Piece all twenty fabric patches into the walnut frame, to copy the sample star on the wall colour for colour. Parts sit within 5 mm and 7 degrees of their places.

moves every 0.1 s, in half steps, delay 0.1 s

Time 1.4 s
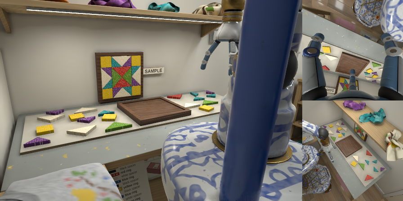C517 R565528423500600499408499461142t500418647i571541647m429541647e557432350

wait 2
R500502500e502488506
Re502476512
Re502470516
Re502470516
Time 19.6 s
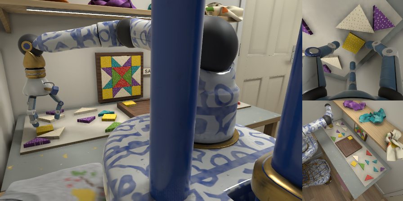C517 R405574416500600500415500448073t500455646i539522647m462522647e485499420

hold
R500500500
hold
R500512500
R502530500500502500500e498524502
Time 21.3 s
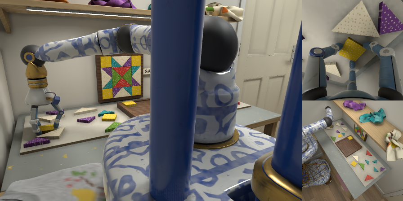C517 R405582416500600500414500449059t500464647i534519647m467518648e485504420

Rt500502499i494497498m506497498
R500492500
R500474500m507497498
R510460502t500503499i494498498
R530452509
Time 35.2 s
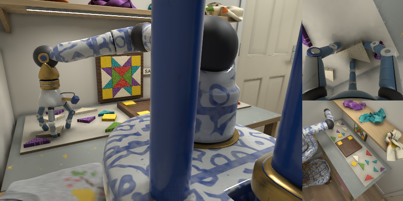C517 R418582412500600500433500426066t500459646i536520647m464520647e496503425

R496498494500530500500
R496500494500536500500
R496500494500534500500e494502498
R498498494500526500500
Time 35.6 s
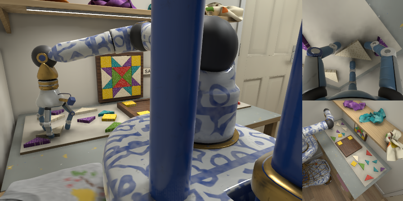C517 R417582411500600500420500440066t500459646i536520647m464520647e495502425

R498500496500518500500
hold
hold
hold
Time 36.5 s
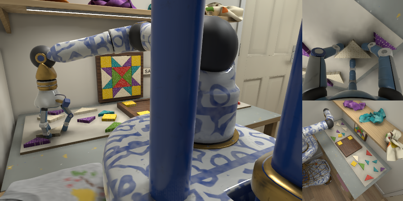C517 R416582410501600500413500451048t500468646i528516647m472516647e495502424

Rt500503499i495497498m505497498
R500490500i495497497
R500474500
R510458506500498500500
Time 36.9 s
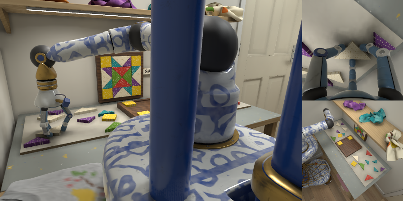C517 R416581410501600500413500451042t500471647i525514647m474514646e495502424

R524452517500490502500i496498499e532480511
R541458533500482500500e546484515
R557474547500474500500e560484517
R571488558500468500500e576492520
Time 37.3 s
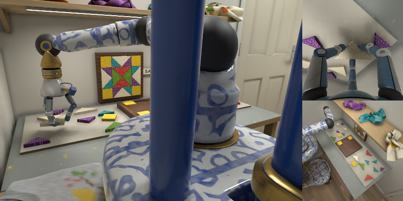C517 R421572414500600500416500445043t500471647i525514646m474514646e501497426

R583496566500464498500e584500518
R586500570500460498500e586504514
R588500572500460498500e586500508
R588500570500460498500e580502504
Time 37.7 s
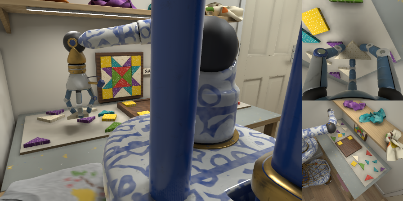C517 R438571428499600500434500424043t500471647i525514646m474514646e519497430

R588500570500460498500e578504500
R588500572500460500500e574502496
R586500572500460500500e572504492
R588500572500460498500e564502489
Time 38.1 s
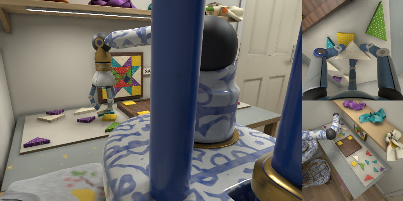C517 R458571444499600500460499408043t500471647i525514646m474514646e538497430

R588500570500460498500e560504487
R581500564502462498500e552504487
R569500554502468500500e540502489
R549502541500478500500e526504493
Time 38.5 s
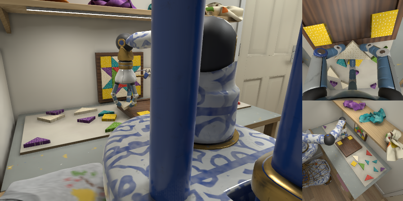C517 R476571459500600499489499401043t500471647i525514646m474514646e551498427

R529506525500486498500e512504496
R514508512e506504498
hold
R500502500502500500500
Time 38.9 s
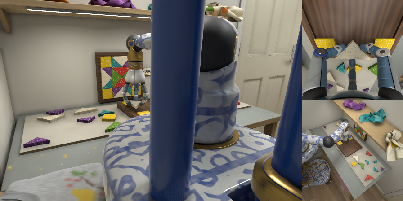C517 R484572465500600499501499400043t500471647i525514646m474514646e555499426

hold
hold
hold
R500502494500496500500
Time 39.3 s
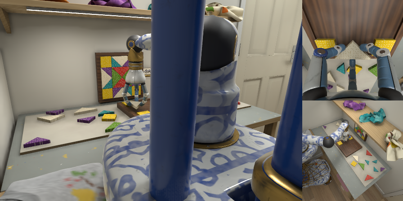C517 R484572465500600500501500400043t500471647i525514646m474514646e555499426

R502504490500492500500
R502506492
R500508498
R500514500
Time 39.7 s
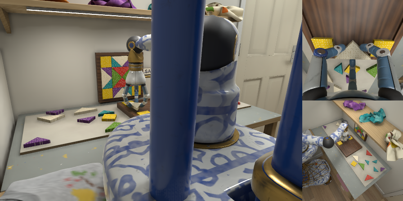C517 R484574464500600500504500400043t500471647i525514646m474514646e556499426

R500518500
R498512498500502500500
R494504496500504500500
hold
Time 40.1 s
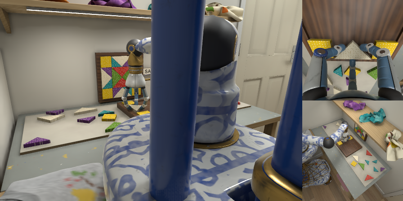C517 R484576463500600500503500400042t500471647i525514646m474514646e555501426

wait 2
Rt500502499i498499499m502499499
Rt500501500i499500500m500500501
Rt500499500i501501500m499501500
Rt500498500i501501500m498501500
Rt500497500i502501500m498501500
Rt500497500i502502500m497502500
Rt500492500i507504500m492505500
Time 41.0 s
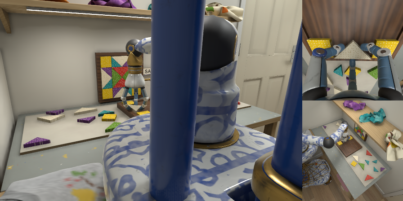C517 R483576463500600500503500400047t500468647i527515647m473515646e555501426

Rt500488500i511506500m486509500
Rm485509500
Rm488507500
Ri502502500m497502500
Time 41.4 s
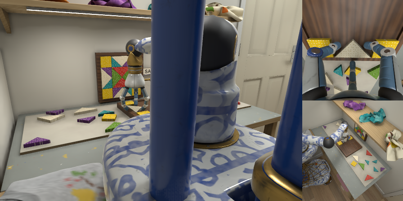C517 R483576463500600500503500400070t500457647i536520647m462522646e555501426

Rm503498500
R500490500
R500474500e502490498
R510472502500502500500e508490496
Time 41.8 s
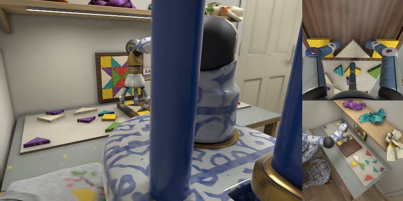C517 R483576463500600500503500400074t500456647i538522647m460523646e555500426

R528486507500506500500e520496492
R552498511500514500500e538498485
R574500516500520502500e550500479
R590500522500524502500e561500471
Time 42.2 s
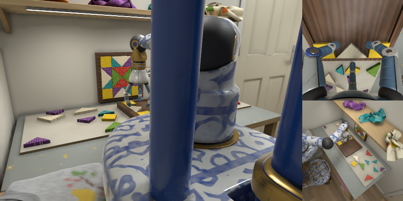C517 R489572465500600500497500400073t500456647i538522647m461523646e560499424

R601500524498526500500e561498467
R607500526498528498500e555496467
R611500526500528498500e553496465
R609500526500528500500e551502465
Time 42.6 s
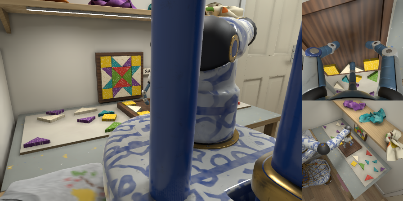C517 R511572470499600500478500403073t500455647i538522647m461522646e573499418

R609498526500528500500e545504467
R611500526500530498500e537502471
R609500524500530498500e531504475
R609498526500528498500e524502479
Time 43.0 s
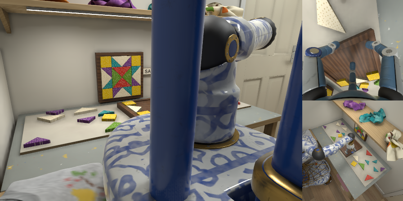C517 R535572476499600500457499410073t500455647i538522647m461522646e583499410

R609500526500528498500e520504480
R600500522500526498500
R586502520502522500500
R562504515502516498500
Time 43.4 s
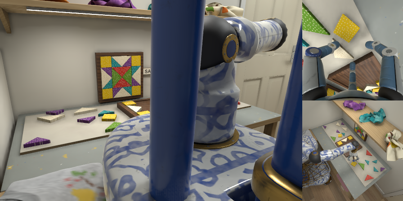C517 R558572481499600499439499421073t500455647i538522647m461522646e587500406

R536506509500510498500
R516506504
hold
R502502500
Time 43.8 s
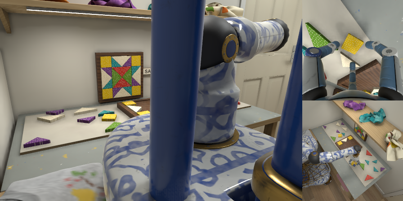C517 R568574484499600500433499426073t500455647i538522647m461522646e588501405

hold
hold
hold
R498520500
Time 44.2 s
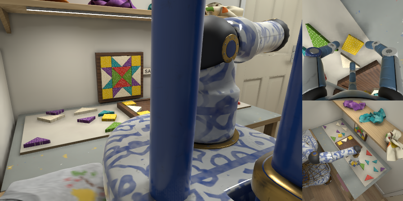C517 R568574484499600500433499426073t500455647i538522647m461522646e588501405

R498538500e500524502
R500538500e502528498
R500528498
R500514498
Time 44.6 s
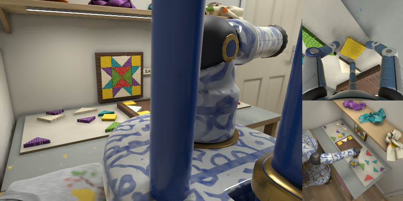C517 R568581484499600500433499426073t500455647i538522647m461522646e588505406

hold
R500500500
hold
Rt500503500i497498500m502499500
Rt500509500i493496500m507496500
Rt500512500i489494500m510494500
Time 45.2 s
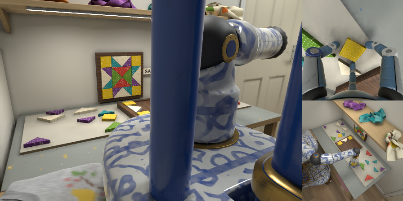C517 R568582484499600500433499426071t500457647i537521647m462522647e588506406

Rt500512500i489494500m510494500
Rt500506500i499499500m501500500
Rt500503498i495497498m505498498
R500498500m506497498
R500484500i494496498
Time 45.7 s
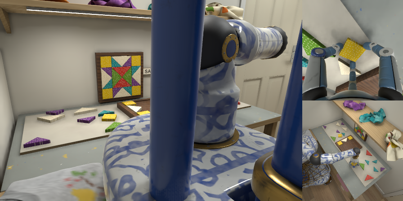C517 R568582484499600500433499426059t500465647i533519647m466520647e588506406

R498466500500504500500i494497498m505497499
R494454498500514500500
R490452496500526500500
R484466494500542500500e500480498
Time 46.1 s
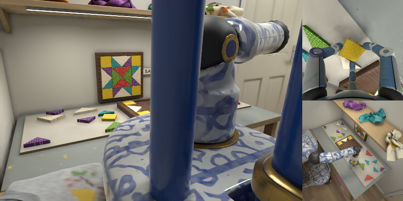C517 R567574483499600500427500431059t500464646i532518646m466519647e588502405

R478482492500554500500e500492500
R474494489500564500500e500494500
R472498489500572500500e498492502
R472498489498574500500
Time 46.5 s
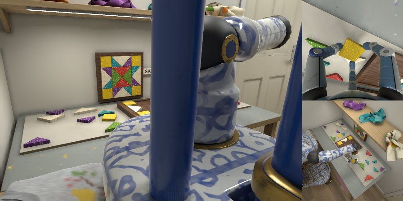C517 R562571481500600501405500469059t500464646i532518646m466519647e589499405

R472500487500574502500
R470500487500576502500e498488500
R472498487500576500500e498492500
R470500489500574500500e496492502
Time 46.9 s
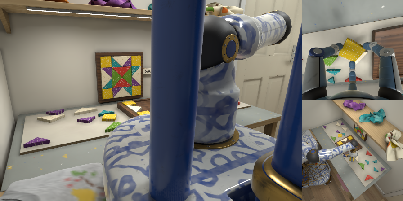C517 R556571479500600500403500525059t500464646i532518646m466519647e588496405

R472500489500574502500e496490502
R472500487500576502500e496488502
R472498487500576500500e494488504
R472498489500574500500e494486502
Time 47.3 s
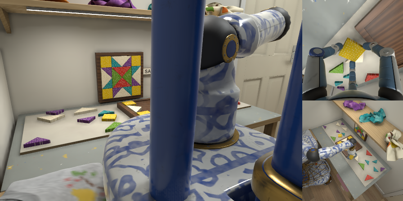C517 R550571476500600500432500574059t500464646i532518646m466519647e587493405

R472500489500574502500e494486502
R472500487500576502500t500503500i495498499m506499499e492488506
R470500487500576502500e492486504
R470500489500574500500e490488506
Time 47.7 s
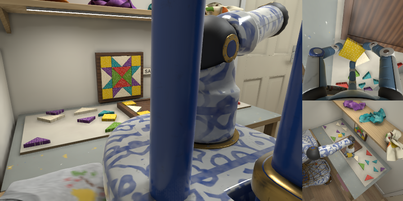C517 R544571473500600500483500598059t500464646i532519646m466519647e586490406

R472498487500574500500e490486506
R472498487500574502500e490482504
R472500487500576502500e488484506
R472500489500576500500e488486506
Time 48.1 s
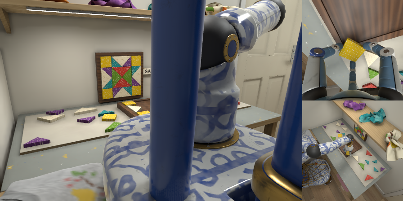C517 R537571471500600500538500593059t500464647i533519646m466520647e583487407

R472498489500574500500e488486506
R476500489500564502500
R480502492500550502500
R486504494500534500500i494499499m505497499
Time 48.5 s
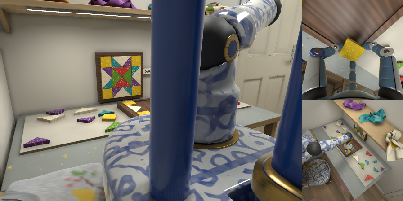C517 R532571469499600500579501562059t500464647i533519646m466520647e581483408

R492506496500518500500
R498506500
R500504500500502500500
hold
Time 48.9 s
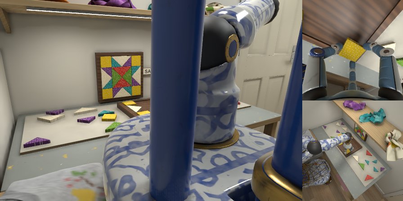C517 R530572468499600500586501551059t500464647i532519646m466519647e579482409

hold
hold
R502506500500498500500
R502512498500496500500
R500518498m506499499
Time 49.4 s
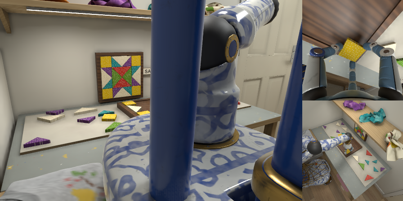C517 R530573468500600500585500552059t500464647i532519646m466519647e579483409

R500520498
R504514498e506512500
R506504498
hold
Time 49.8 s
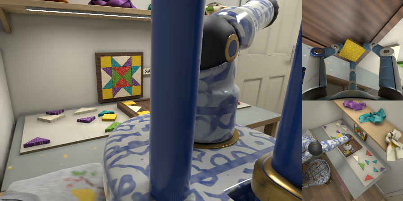C517 R531577467500600500585501553059t500464647i532519647m466520646e580485409

R502500500
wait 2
Rt500501500i497499500m503499500
Rt500501500i499500500m501500500
Rt500499500i501501500m499501500
Rt500498500i501501500m498501500
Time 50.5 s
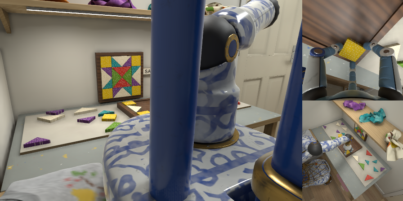C517 R531576467500600500585500553061t500464647i534520647m466520647e580485409

Rt500497500i502501500m498502500
Rt500497500i502502500m497502500
Rt500494500i505503500m494504500
Ri504502500
Rm495503500
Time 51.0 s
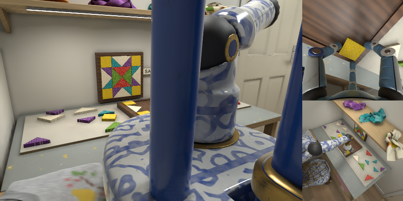C517 R531577467500600500585500553067t500460647i536521647m463521646e580485409

R500500500i503502500m498501500
R500492500m500500501
R500476500i502503500m501499500
R502472502500494500500i500501500m502499500
